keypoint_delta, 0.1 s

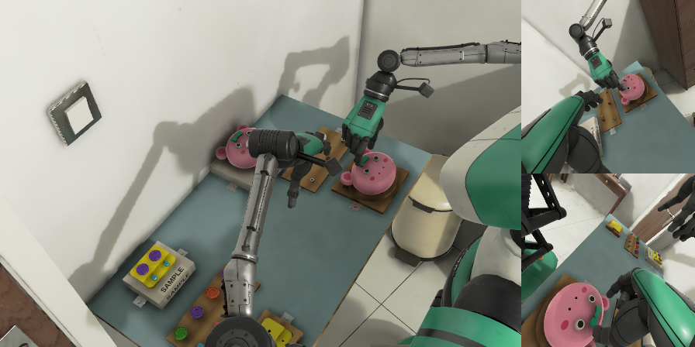R 182 944 832, -2 100 -4, -57 -5 -82, 31, tips 15 15 124, 15 78 125, 7 44 74, -10 40 66, -22 40 59. L 38 819 661, 0 100 0, -48 0 -88, 96, tips 15 28 114, 21 -121 114, 4 -123 115, -13 -122 111, -28 -117 92. Base. Camera 1044, -5 77 64, 100 7 0

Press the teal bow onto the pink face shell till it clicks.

R499501500504499505499499497t500500500i500500500m500500499r500500499l500500500 L500501500501499504497499496t500500500m500500500r500500500l500499499 B500500500
